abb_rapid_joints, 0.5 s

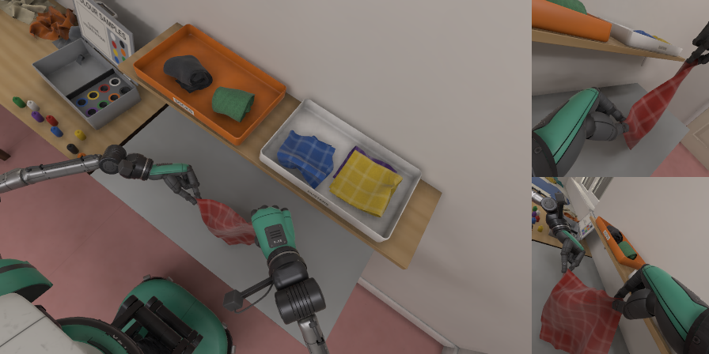R joints 84 60 -51 122 87 -58 10, 482 -81 361, 26 27 -93, 57 73 37, 0, tips 15 39 125, 17 53 126, 6 45 63, -10 43 56, -22 42 51. L joints 43 70 -38 120 108 -36 27, 466 105 228, -18 -81 -56, -96 27 -7, 0, tips 15 -40 125, 17 -53 126, 6 -45 63, -10 -43 56, -22 -42 51. Torso joints 221. Base. Camera 322 -132 978, 38 15 -91, 58 -81 11
T_ROB_R: MoveAbsJ [84.5,60.0,-50.9,122.2,86.7,-58.4,10.2], vmax, fine, tool0;
T_ROB_R: g_MoveTo 0.0;
T_ROB_R: Set_thumb [14.9,39.1,125.0];
T_ROB_R: Set_index [16.5,52.7,126.0];
T_ROB_R: Set_middle [6.2,44.8,62.7];
T_ROB_R: Set_ring [-10.1,42.6,55.9];
T_ROB_R: Set_little [-21.9,41.8,51.1];
T_ROB_L: MoveAbsJ [42.8,70.0,-38.3,119.7,107.9,-36.3,27.4], vmax, fine, tool0;
T_ROB_L: g_MoveTo 0.0;
T_ROB_L: Set_thumb [15.2,-39.6,125.5];
T_ROB_L: Set_index [16.5,-53.1,126.1];
T_ROB_L: Set_middle [6.3,-44.8,63.0];
T_ROB_L: Set_ring [-10.1,-42.8,55.7];
T_ROB_L: Set_little [-21.9,-41.9,50.9];
Set_torso [220.8];
Set_base [0.0,0.0,0.0];

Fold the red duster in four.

T_ROB_R: MoveAbsJ [82.6,66.4,-52.5,127.0,81.9,-58.6,32.1], vmax, fine, tool0;
T_ROB_R: Set_thumb [18.9,70.0,110.6];
T_ROB_R: Set_index [23.3,22.0,110.0];
T_ROB_R: Set_middle [6.3,44.6,62.8];
T_ROB_R: Set_ring [-10.7,42.1,56.4];
T_ROB_R: Set_little [-21.5,41.8,51.2];
T_ROB_L: MoveAbsJ [55.6,71.6,-40.0,127.0,87.1,-47.7,44.6], vmax, fine, tool0;
T_ROB_L: g_MoveTo 0.1;
T_ROB_L: Set_thumb [18.8,-71.8,109.7];
T_ROB_L: Set_index [22.9,-23.1,110.5];
T_ROB_L: Set_middle [6.3,-44.9,62.9];
T_ROB_L: Set_ring [-10.6,-42.1,56.1];
T_ROB_L: Set_little [-21.4,-41.7,51.4];
Set_base [0.0,-0.1,0.0];
